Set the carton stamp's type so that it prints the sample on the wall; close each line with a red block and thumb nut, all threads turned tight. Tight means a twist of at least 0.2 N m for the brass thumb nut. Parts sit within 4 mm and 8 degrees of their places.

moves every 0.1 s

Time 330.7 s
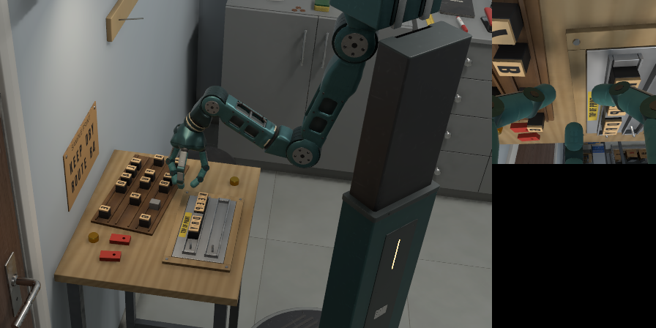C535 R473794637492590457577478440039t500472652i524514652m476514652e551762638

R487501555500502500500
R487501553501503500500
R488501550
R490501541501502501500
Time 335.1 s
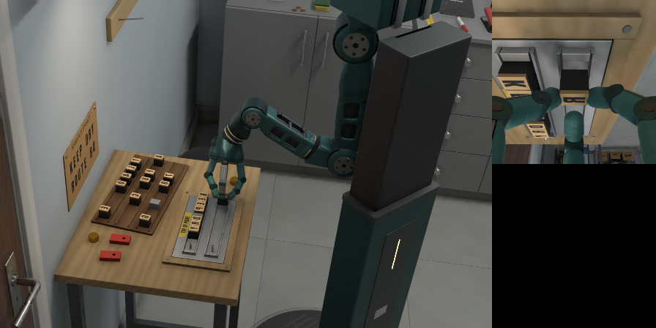C535 R500797626495590457581478446019t500479652i519511652m491505648e578764633

R501509505
R501508504t500506498i492496497
R500505502t500502499i497499499
Rt500499500i501500500
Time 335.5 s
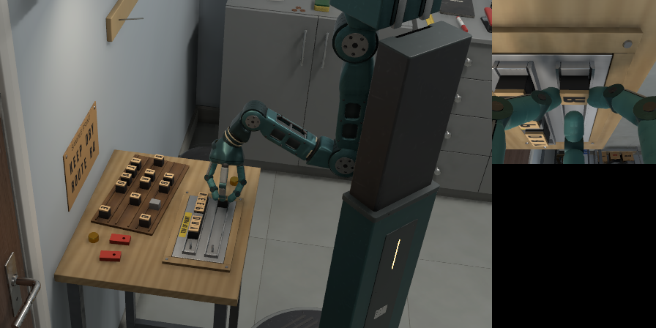C535 R501800627495590456581478446019t500478652i519511652m491505648e580764632

R500500500t500499500i501501500m499501500
Rt500498500i501501500m498501500
Rt500498500i502501500m497502501
Rt500495500i504502500m492504502
Ri505503500m490506503
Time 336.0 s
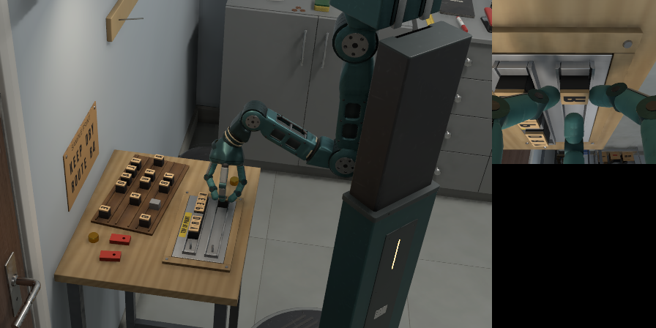C535 R501800627495590457581478446026t500475653i522513652m488507648e580764632

Ri503502500m490506503
Ri501500500m492505503
hold
Rm497502501
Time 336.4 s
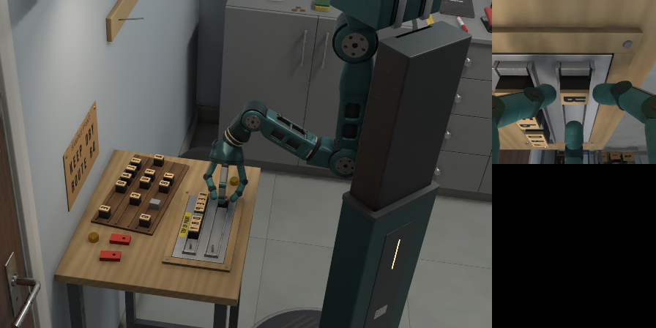C535 R501800627495590457581478446038t500472653i525514652m478513652e580764632

hold
hold
R499490500
R495481501
R479482503500501500500
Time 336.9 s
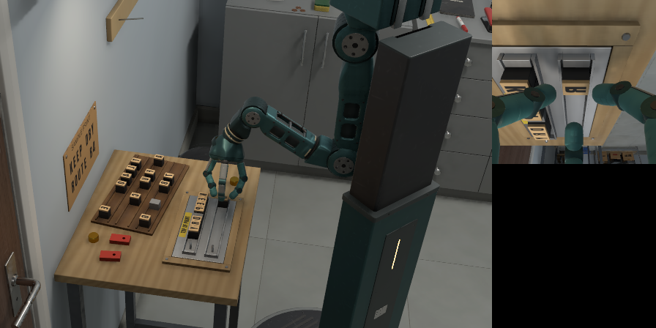C535 R500797627495590457581478445039t500472653i524514652m476514652e578764633

R462490505500502500500
R450497506500502500500
R447500507500503500500
R446501507500503500500
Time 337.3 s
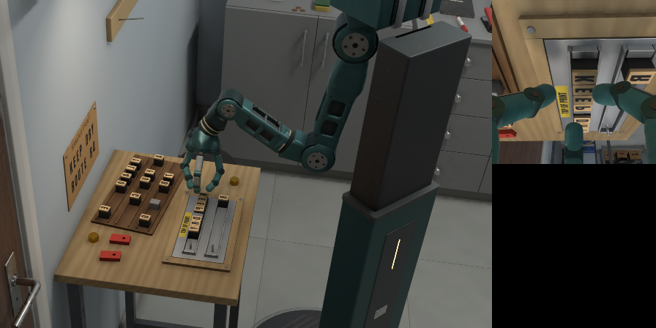C535 R484793630494590457580478444039t500472653i524514652m476514652e559764636

R447501507500503500500
R447501508500503501500
R447501508500503501500
R447501508501503501500
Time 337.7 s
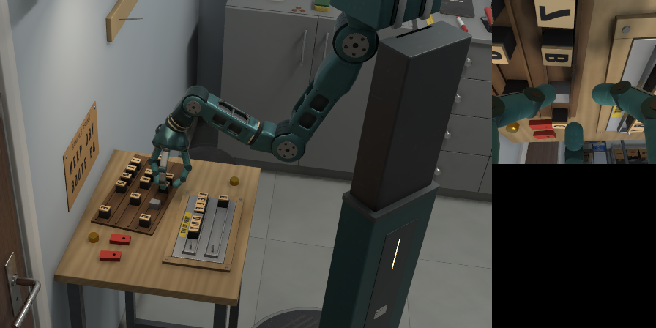C535 R462794633492590456577478441039t500472653i524514652m476514652e539758638

R447501507501503501500
R448501506500503501500
R452501506500503500500
R462501506
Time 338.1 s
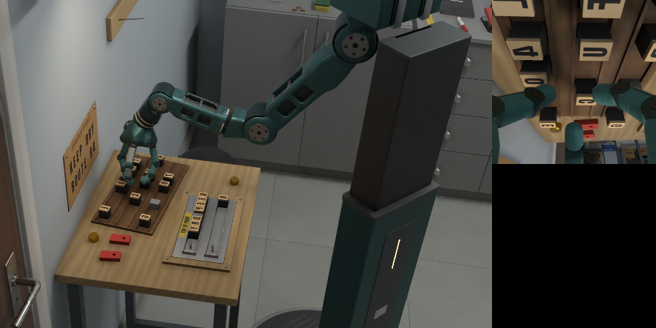C535 R440795636491590457575477438039t500472653i524514652m476514652e520747641

R472500504501502501500
R486500502
R495500500
hold
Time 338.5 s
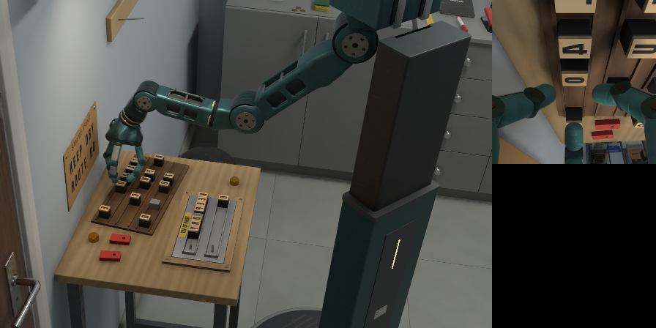C535 R429795637490590457574478436039t500472653i524514652m476514652e514741642

hold
R501505501
R501510501
R501513501
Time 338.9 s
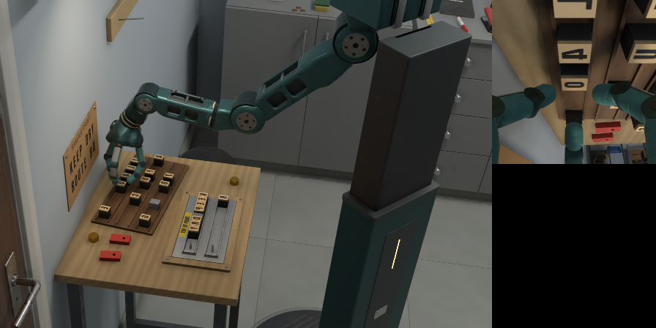C535 R430797638490590458574478436039t500472653i524514652m476514652e514741642

R501512500t500503500i498499500m502499500
R500508500t500505500i496498500m504498500
R500504500t500505500
Rt500505500i496498500m504498500
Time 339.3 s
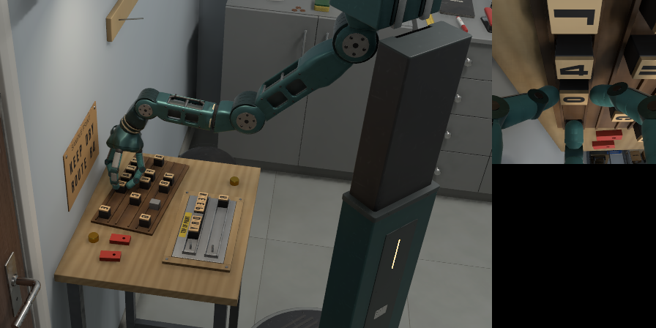C535 R430800638490590458574478436032t500476653i522513652m479512652e514741642

Rt500504500i496498500m504498500
Rt500501500i499500500m501500500
Rt500504498i495497498m504498498
Rt500507496i491495495m507496496
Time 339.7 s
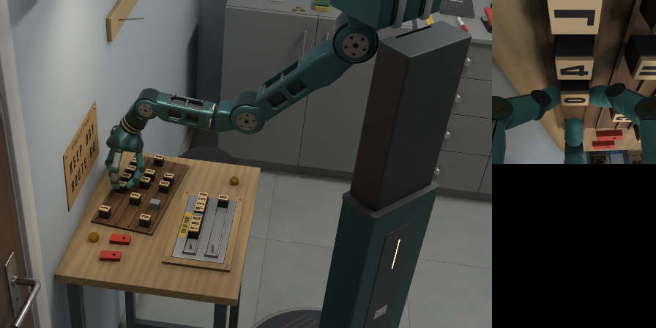C535 R430800638490590458574478436028t500478653i521512653m482511652e514741642

Rt500509496i489493494m509495495
R500498500i489494495
R500489500
R502480499t500508497m502499500
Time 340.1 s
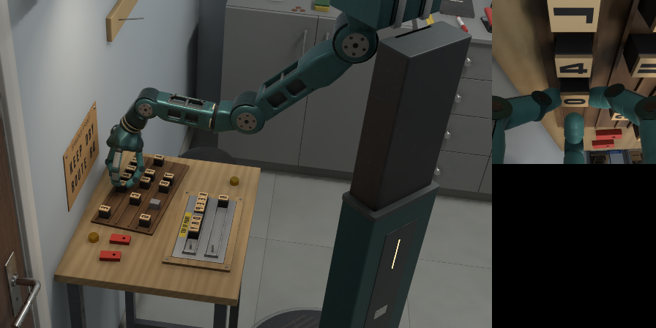C535 R430799638490590458574478436020t500479652i519511652m490506647e514741642

R511474497500499500500
R524476495
R538484492500498500500
R548494489500497500500
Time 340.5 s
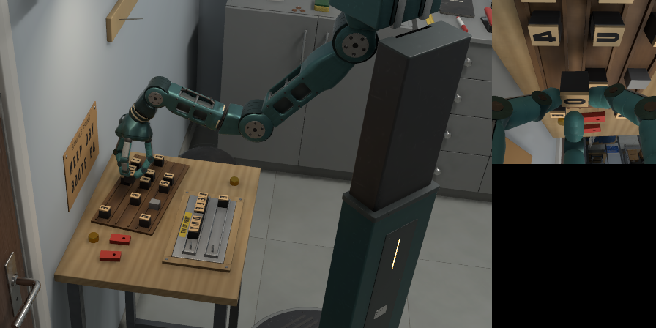C535 R439790636490590458574479437019t500479652i519511652m491505648e522748640

R554500487499497499500
R554501487499497499500
R554501488499497499500
R554501488500497500500
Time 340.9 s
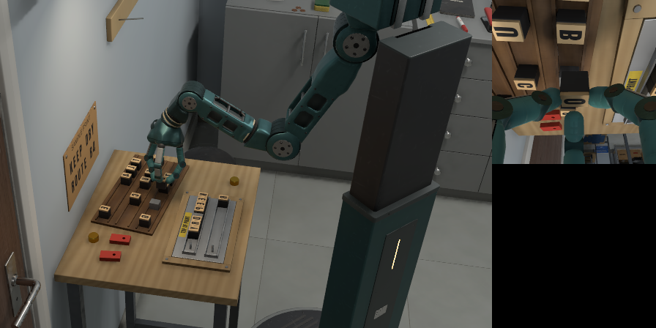C535 R461789630491590457577479440019t500479652i519511652m491505648e540758637

R554501488500497500500
R554500488499496499500
R554500488499496499500
R552501488500497499500
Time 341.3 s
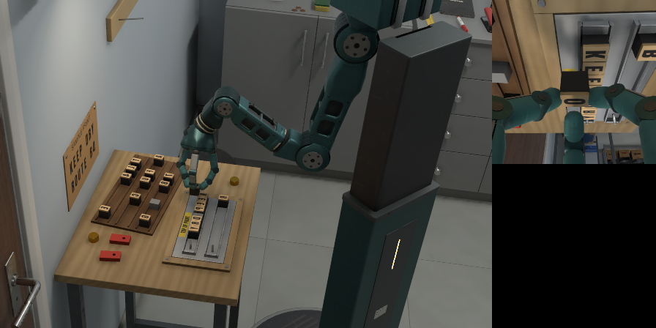C535 R484789625493590457580479443019t500479652i519511652m491505648e560764634

R547505489500498499500
R539509491499498499500
R523515495
R508517499500499500500
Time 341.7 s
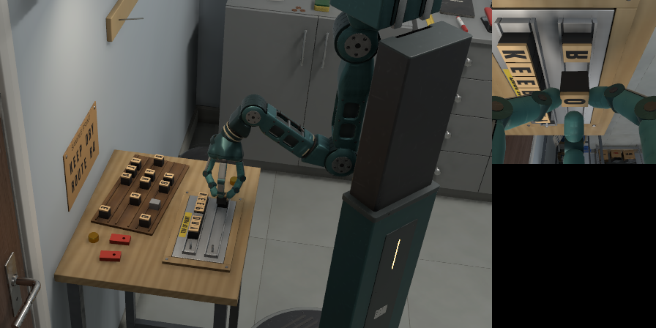C535 R500793621495590456581478445019t500479652i519511652m491505648e577765633

R500512500
R499505500
hold
hold
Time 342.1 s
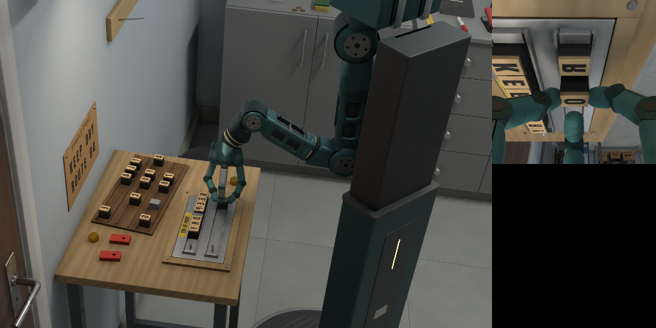C535 R500796621495590457581478446019t500479652i519511652m491505648e579764633

R500504502
R499508504
R500510504
R500508503t500506498i492496497
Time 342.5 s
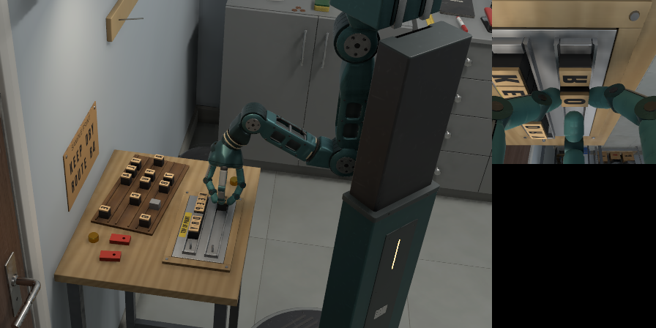C535 R500799622495590457581478446019t500479652i519511652m491505648e580764633

Rt500502499i497498499
Rt500499500i501500500
R500500500t500499500i501501500m499501500
Rt500498500i502501500m498501500
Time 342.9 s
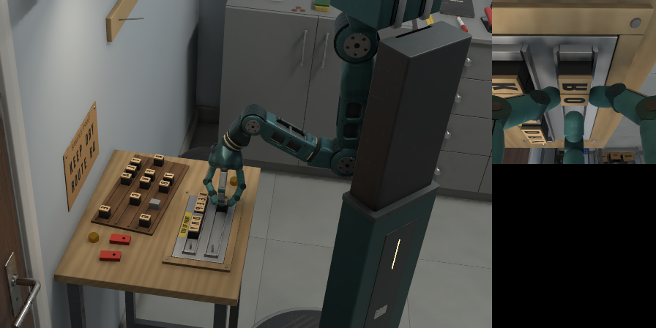C535 R500800623495590457581478446021t500477652i521512652m491505648e580764633

Rt500498500i502501500m497502501
Rt500495500i504502500m493504502
Ri504502500m490506503
Ri502501500m490506503
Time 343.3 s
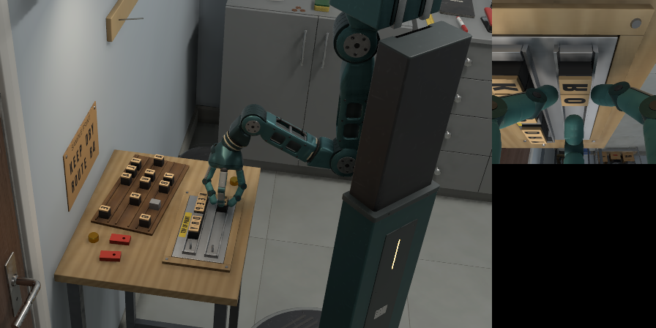C535 R500800623495590457581478446029t500474652i523513652m487508649e580764633

Rm492505503
Rm495503502
Rm497502501
hold
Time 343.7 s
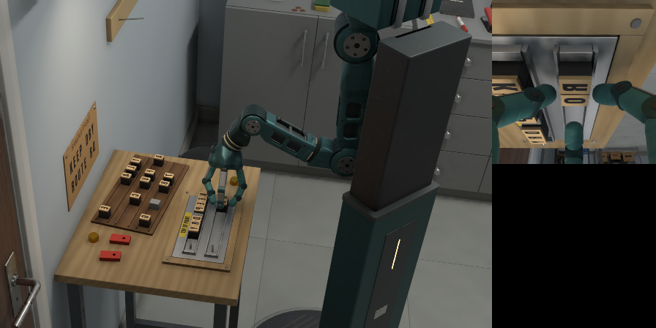C535 R500800623495590457581478446039t500472652i525514652m477513652e580764633

hold
R500490500
R496481501
R482482507500501500500
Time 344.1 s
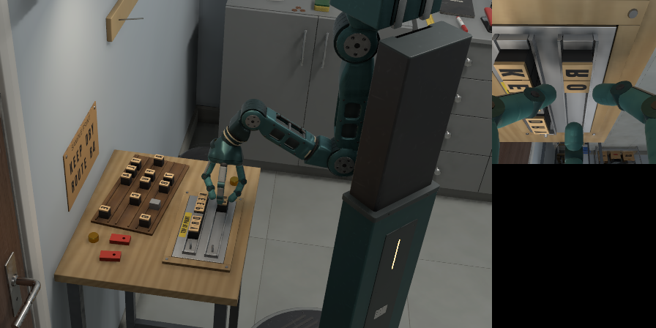C535 R499795623494590457581479445039t500472652i525514652m476514652e578764633

R465490513500502500500
R455496517500503499500
R451500518500503499500
R450501519500503500500
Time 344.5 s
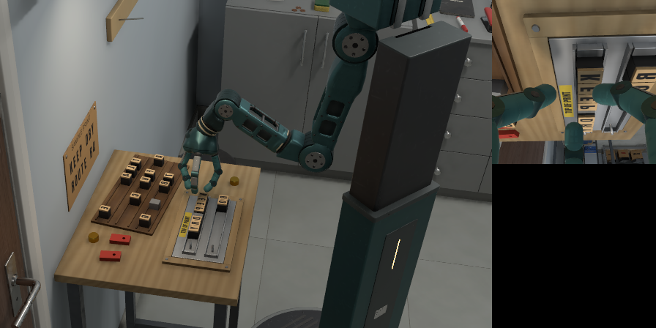C535 R480794630494590456579477442039t500472652i525514652m476514652e560764635

R450502518500503501500
R451501518500504501500
R451501518501504500500
R452501518501504500500
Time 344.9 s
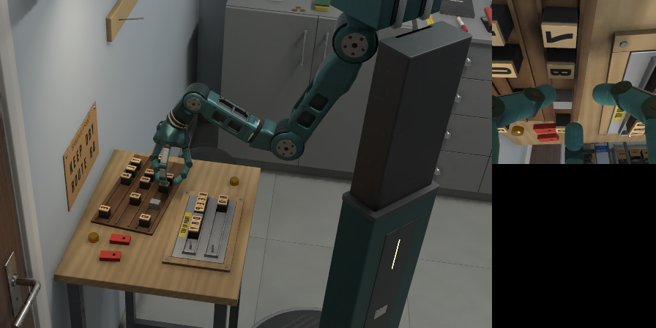C535 R459794638492590457576477439039t500472652i525514652m476514652e541759639

R456502517
R465501513500502501500
R476500509500502501500
R488500505
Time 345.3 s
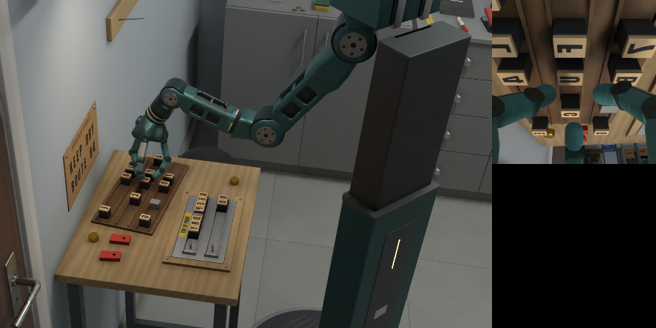C535 R446795643491590457574477437039t500472652i525514652m476514652e528752643

hold
hold
hold
R500505500
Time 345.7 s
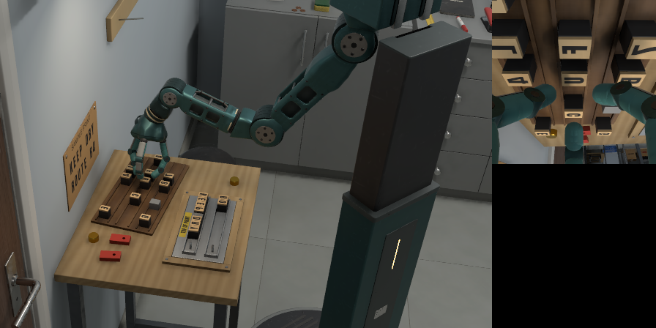C535 R445795644490590457574478437039t500472652i525514652m476514652e528751643

R500510500
R501513500
R501512500t500503500i498499500m502499500
R500508500t500505500i496498500m504498500
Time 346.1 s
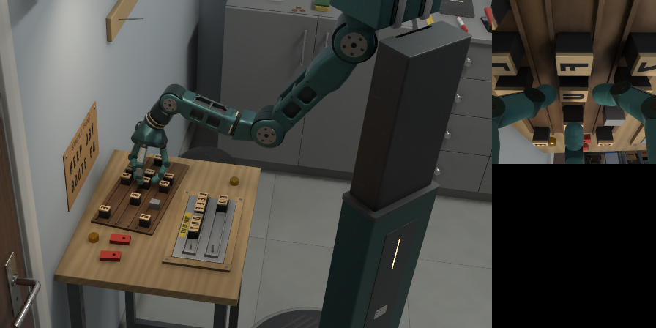C535 R446800643490590457574478437037t500474652i524514652m477513652e528752643

R500504500
Rt500505500i496498500m504498500
Rt500504500i496498500m504498500
Rt500501500i500500501m501499500
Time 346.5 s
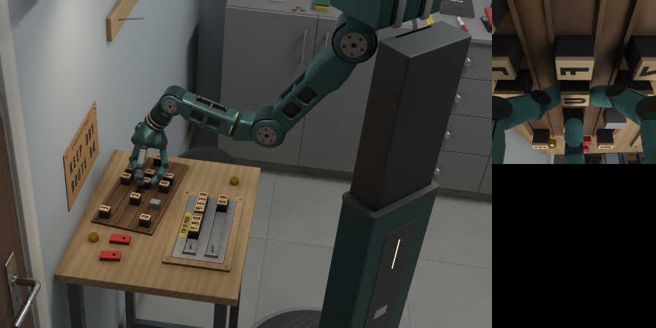C535 R446800643490590457574478437028t500478653i521512653m481511652e529752643

Rt500503498i496498498m503498498
Rt500506497i491495496m507496497
Rt500508496i489493494m509495495
R500497500
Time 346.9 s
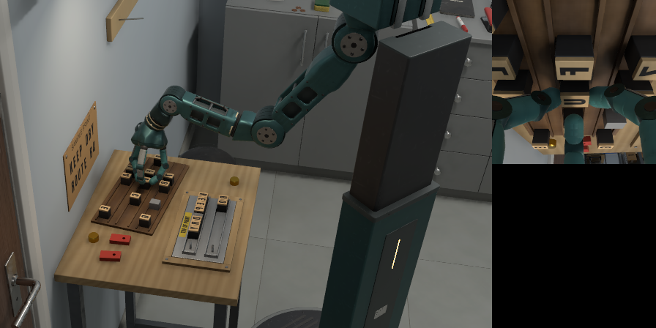C535 R446800643490590457574478437021t500479652i520511652m488507649e529752643

R500489500t500509497m505497498
R501480499i490494496
R510475495500499500500
R522476489t500508497
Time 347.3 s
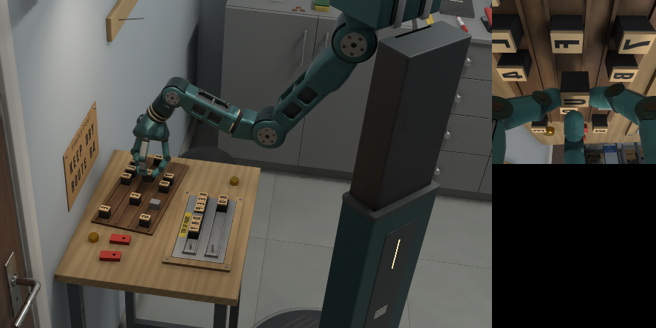C535 R448792642490590457574478437019t500479652i520511652m491505648e529752643

R536485482500498500500
R545494477500497500500
R549500475500496499500
R549501475500496499500
